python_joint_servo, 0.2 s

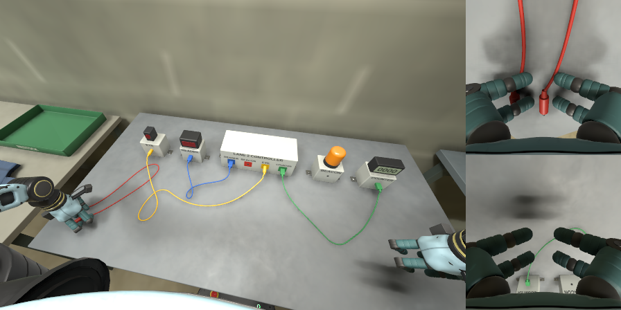R joints 63 108 -82 136 82 -72 -60, 283 -387 142, 0 0 -100, 0 100 0, 24, tips 19 -20 109, 19 20 109, -19 20 109, -19 -20 109. L joints 80 102 -123 91 94 -45 44, 252 583 -5, 3 -2 -100, -53 -85 0, 24, tips 19 20 109, 19 -20 109, -19 -20 109, -19 20 109. Torso joints 792. Base. Head 12 50. Camera 126 15 638, 62 13 -77, 20 -98 0
right.servo_j([1.106, 1.891, -1.440, 2.380, 1.437, -1.251, -1.054])
right.gripper.move(0.024)
right.move_thumb(0.019, -0.020, 0.109)
right.move_index(0.019, 0.020, 0.109)
right.move_middle(-0.019, 0.020, 0.109)
right.move_ring(-0.019, -0.020, 0.109)
left.servo_j([1.388, 1.782, -2.144, 1.582, 1.649, -0.789, 0.764])
left.gripper.move(0.024)
left.move_thumb(0.019, 0.020, 0.109)
left.move_index(0.019, -0.020, 0.109)
left.move_middle(-0.019, -0.020, 0.109)
left.move_ring(-0.019, 0.020, 0.109)
torso.move(0.792)
base.move(0.000, 0.000, 0.000)
head.move(0.202, 0.880)

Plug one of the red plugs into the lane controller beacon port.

right.servo_j([1.106, 1.891, -1.439, 2.380, 1.437, -1.252, -1.054])
right.gripper.move(0.023)
right.move_thumb(0.019, -0.019, 0.108)
right.move_middle(-0.019, 0.019, 0.109)
left.servo_j([1.388, 1.780, -2.146, 1.578, 1.654, -0.788, 0.759])
left.gripper.move(0.014)
left.move_thumb(0.019, 0.015, 0.109)
left.move_index(0.019, -0.015, 0.109)
left.move_middle(-0.019, -0.015, 0.109)
left.move_ring(-0.019, 0.015, 0.109)
head.move(0.200, 0.880)
